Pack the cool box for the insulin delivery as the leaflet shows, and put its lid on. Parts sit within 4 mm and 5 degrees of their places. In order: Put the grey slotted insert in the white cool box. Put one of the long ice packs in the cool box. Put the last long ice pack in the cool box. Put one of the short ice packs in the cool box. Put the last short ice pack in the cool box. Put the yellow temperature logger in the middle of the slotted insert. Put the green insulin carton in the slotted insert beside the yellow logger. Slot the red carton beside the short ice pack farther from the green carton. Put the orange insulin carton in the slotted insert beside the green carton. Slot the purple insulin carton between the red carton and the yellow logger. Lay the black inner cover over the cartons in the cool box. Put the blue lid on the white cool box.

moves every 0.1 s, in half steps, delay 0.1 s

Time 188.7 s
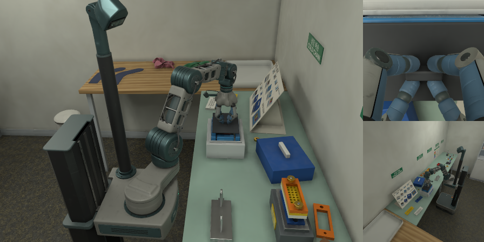C531 R543699573500600499578501562022t500480656i521500656m500521656r479500656e497620519

hold
hold
hold
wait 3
R499508497
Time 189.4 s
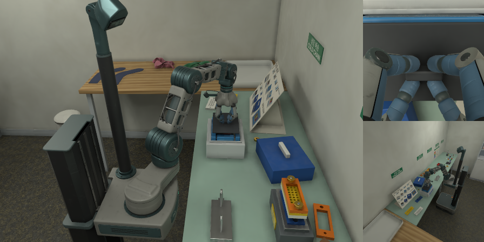C531 R543699572500600500578500562022t500480656i521500656m500521656r479500656e497620519

R499518497499500497500
R498522499
R499516502
R500510500
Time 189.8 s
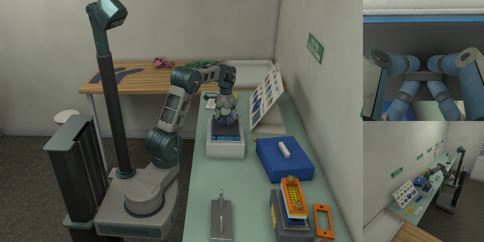C531 R543702572501600499578499562022t500480656i521500656m500521656r479500656e496620519

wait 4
Rt500506498i491500496m500490495r511500495
Rt500499500i499500500m500499500r501500500
Rt500498500i502500500m500502500r498500500
Rt500496500i504500500m500504500r496500500
Rt500493500i508500500m500507500r493500500
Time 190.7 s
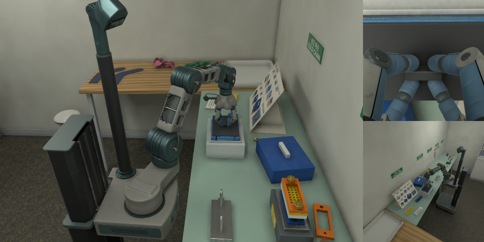C531 R543703572501600499578499562026t500478656i522500656m500523657r477500657e496620520

Rt500491501i510500501m500509501r491500501
Rt500491501i510500501m500509501
Rt500493501i508500501m500508501r496500500
R500494500t500495501i506500501r499500500
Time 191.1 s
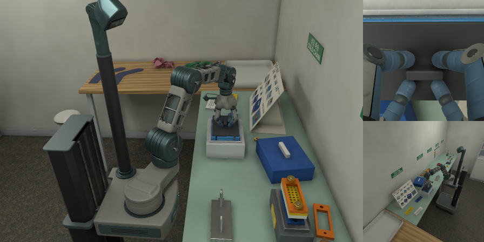C531 R543703572501600499578499562042t500470657i530500656m500530657r469500657e496620520

R500482500i503500501m500501500r502500500
R500468500t500506498i491500498m500490497r509500497
R499458497t500513495i480500493m500480493r518500493
R500462500t500502499i497500499m500498499r502500499
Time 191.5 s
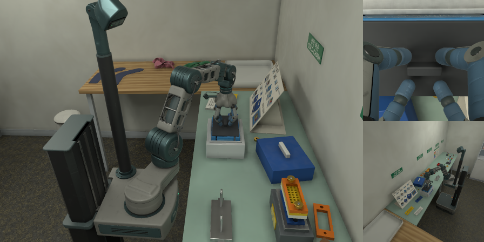C531 R543699572501600499578499562047t500466657i533500657m500532657r471500657e496620519

R500480500t500504499i493500498m500494498r505500498
Rt500495503i509500504m500510504r489500504
Rm500507503
Rt500496502
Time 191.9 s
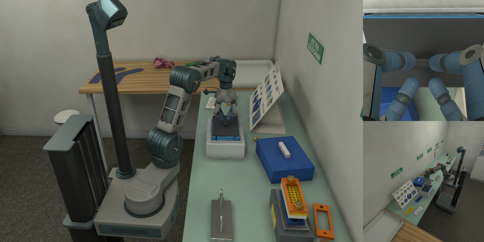C531 R543694572501600499578499562033t500473655i524500655m500524654r477500654e495619518

R504498497t500493501i509500501m500509501r490500501
R522492482500498500500t500492501i508500501m500508501r491500501
R544486461502496501500t500494500i507500500
R566488443502494501500e529500477
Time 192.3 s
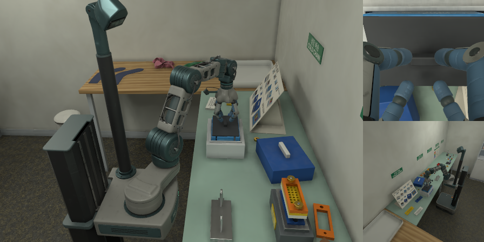C531 R545694571501600499578499563052t500464658i535500658m500535657r465500657e496619518

R578496433500494500500
R581504431500492500500m500501500
R585510428500492500500
R586514426500492500500
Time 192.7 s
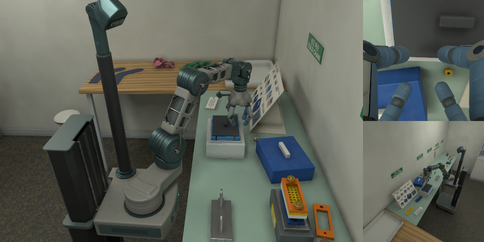C531 R560693558501600500575499566057t500462657i539500657m500538658r462500658e504620512

R582518429500492500500
R584518430500490500500
R585516428500490500500
R581514431500492500500
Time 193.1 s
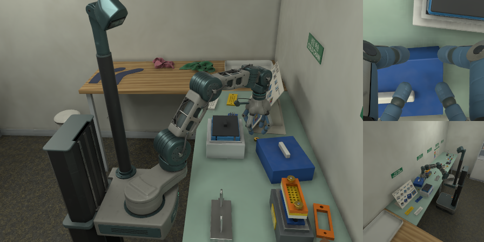C531 R578696543500600500570500571057t500462657i539500657m500538658r462500658e516623506

R576512437500492500500
R565508445500494500500
R553504455500494500500
R530500475
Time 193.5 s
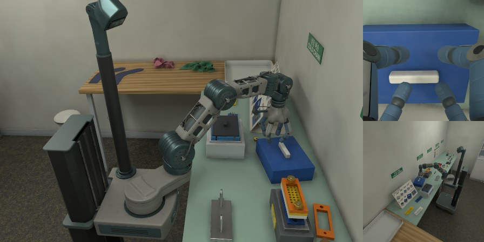C531 R594699529500600500566500575057t500462657i539500657m500538658r462500658e528629499

R509500491
hold
hold
hold
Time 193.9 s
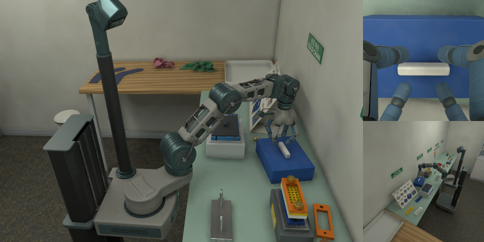C531 R597699526500600500565500576057t500462657i539500657m500538658r462500658e531631498

R521520502500502500500
R540540504
R541552503500502500500
R526550502
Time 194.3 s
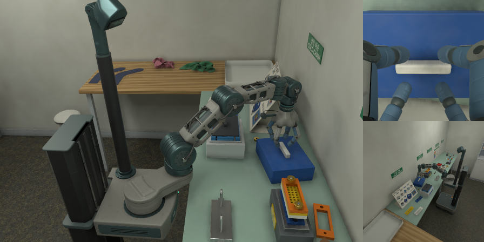C531 R601703526499600500565501576057t500462657i539500657m500538658r462500658e536636498

R510544503
R504540500501500498500
R501524498
hold
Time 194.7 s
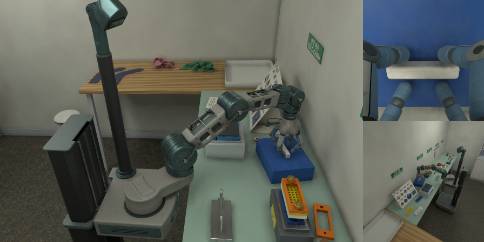C531 R605713527500600500566500575057t500462657i539500657m500538658r462500658e539641499

hold
R500500500
hold
R500500500
Rt500506500i494500500m500493500r506500500
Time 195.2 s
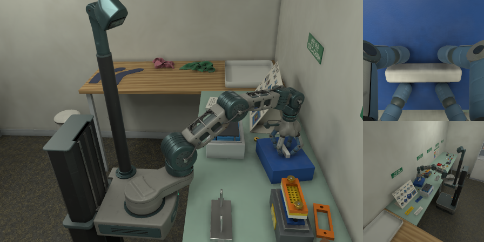C531 R605714527500600500566500575057t500462657i539500657m500538658r462500658e539640499

Rt500512500i488500500m500487500r512500500
R500500500t500512500i488500500m500487500r513500500
Rt500512500i488500500m500487500r513500500
Rt500505500i489500500m500494500r506500500
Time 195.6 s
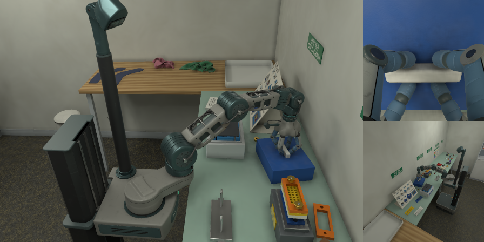C531 R605714527500600500566500575034t500473658i528500658m500527658r473500658e539640499

Rt500501499i499500499m500498499r502500499
Rt500509495i488500494m500486493r514500493
Rt500517492i477500487m500474486r526500486
R500496500t500522488i468500481m500467480r533500480
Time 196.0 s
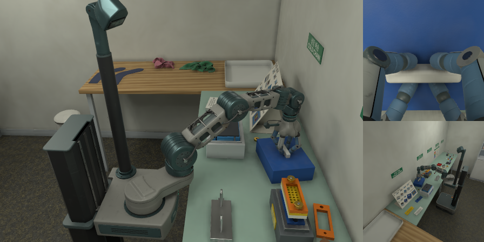C531 R605714527500600500566500575029t500476657i525500657m500524658r476500657e539640499

R500482500t500521489
R500464500
R498448499i471500483r531500482
R496438500
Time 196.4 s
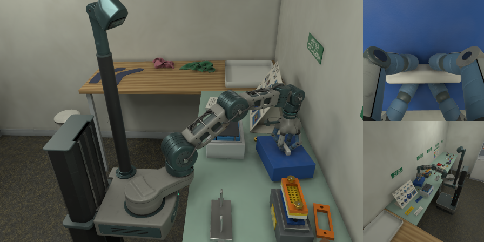C531 R605709527500600500566500575027t500477656i523500657m500523657r477500657e539640499

R483434507500504500500
R464436518500510500500
R446432529500514500500
R435424532500516500500
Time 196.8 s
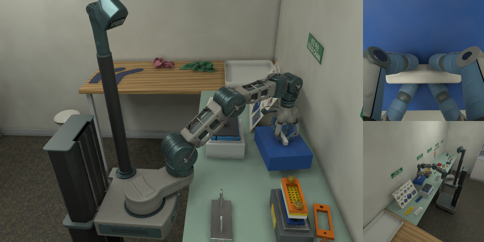C531 R600696529500600500569500572027t500477656i523500657m500523657r477500657e535636499

R427424540500516500500
R420432545499514502500e456460498
R415444554499510502500e460464491
R413454555500508500500
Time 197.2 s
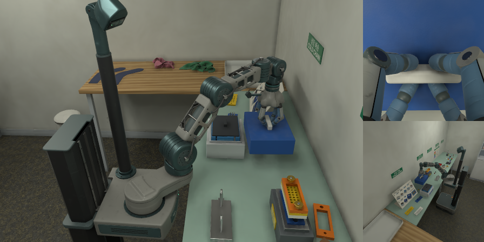C531 R584682539500600500576500564027t500477656i523500657m500523657r477500657e524626501

R408464564500506500500
R406470574
R412478575
R416484575
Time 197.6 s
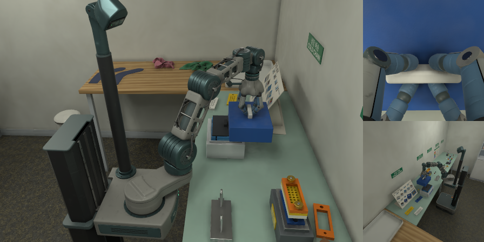C531 R565675553501600500579499562026t500477656i523500657m500523657r477500657e513620503

R420494576500498500500
R425500575500496500500
R435504559
R449504544500500500500
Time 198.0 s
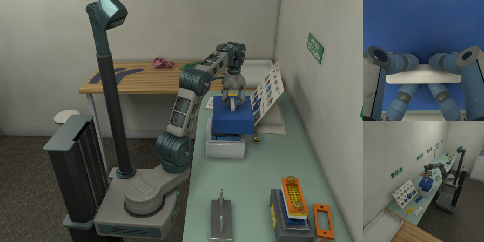C531 R548674568500600500578500563026t500477656i523500657m500523657r477500657e505619511

R471502523
hold
hold
R501496498
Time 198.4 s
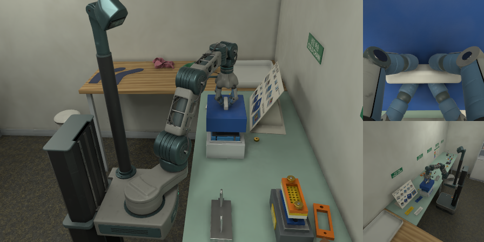C531 R543675573500600500578500563026t500477656i523500657m500523657r477500657e501619514

hold
R500498500
R501502498
R499518497
R497538496501500498500
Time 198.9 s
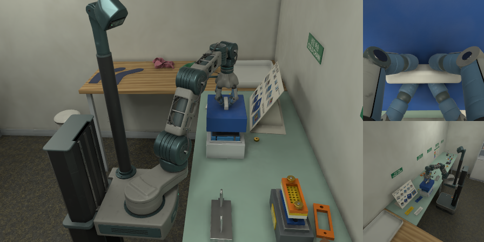C531 R543675573500600500578500563026t500477656i523500657m500523657r477500657e501619514

R499550497t500519490i470500482
R499552497
R498542499
R500530500
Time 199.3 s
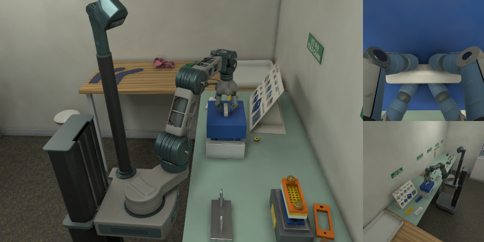C531 R543685572501600501578499563027t500477656i523500657m500523657r477500657e501618512

R500520500
R501518498
R500514500
R498512499
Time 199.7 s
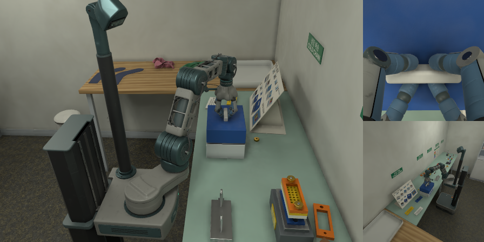C531 R543691572501600501578499563027t500477656i523500657m500523657r477500657e502619513

R500506500
hold
R501502498
hold
hold
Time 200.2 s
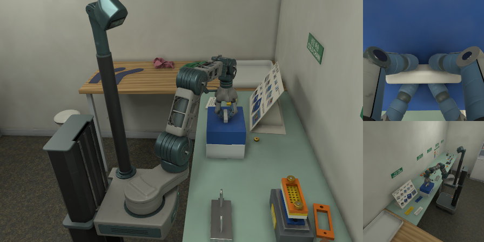C531 R543693572501600501578499563026t500477656i523500657m500523657r477500657e502619513

Rt500510496i484500492m500483492r517500492
Rt500500501i501500500m500499500r499500500
Rt500498500i502500500m500502500r498500500
Rt500496500i504500500m500504500r496500500
Rt500492500i508500500m500509500r492500500
Rt500490500i509500500m500510499r491500500
Rt500491500i506500500m500510499r491500500
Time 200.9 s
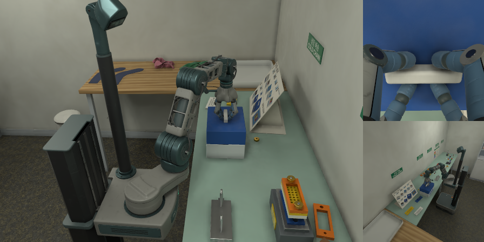C531 R543693572501600501578499563039t500471657i530500657m500529657r471500657e502619513

Rt500493500i502500500m500504500r493500500
R500492500i501500500r497500500
R500476500t500504499i494500498m500492498r508500498
R498456499t500513497i483500494m500481494r520500494
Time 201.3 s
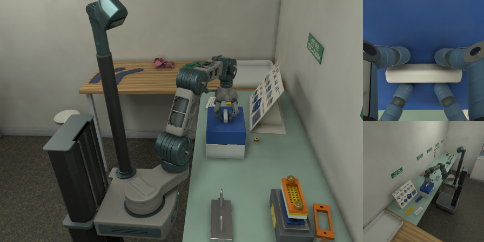C531 R543692572501600501578499563053t500463657i534500657m500535657r464500657e502619513

R496444496503500499500t500520493i473500488m500472487r530500487
R492440489506502496500t500498501i501500501m500501501r499500501
R486440479509500491500t500491504i515500506m500515506r485500506
R478440471512500490500
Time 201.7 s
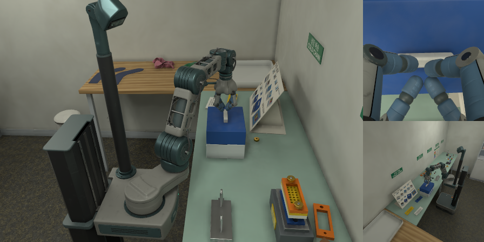C531 R542680571503600504578495562026t500474654i519500652m500519652r482500652e500617510

R477440471512500490500
R481448475512500490500
R485458481510500494500i501500500m500501500
R489472486506500496500
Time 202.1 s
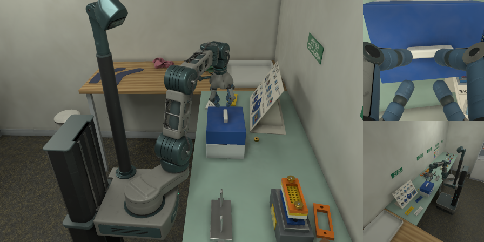C531 R538669566511599513577484561048t500467657i533500657m500533658r467500658e492611499

hold
R498498499
R499500502
hold
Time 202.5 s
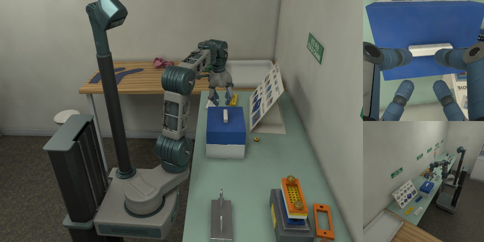C531 R537666564512598515577482561048t500467657i533500657m500533657r467500658e490610495

hold
hold
hold
hold
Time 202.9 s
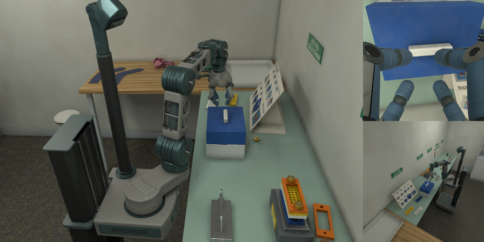C531 R537666564512598515577482561048t500467657i533500657m500533657r467500658e490610495

hold
hold
hold
hold
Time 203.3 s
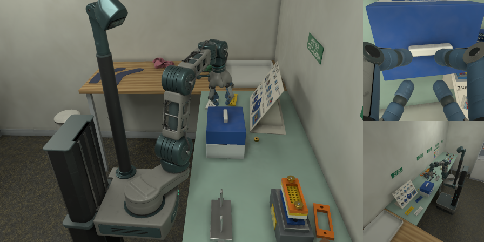C531 R537666564512598515577482561048t500467657i533500657m500533657r467500658e490610495

done
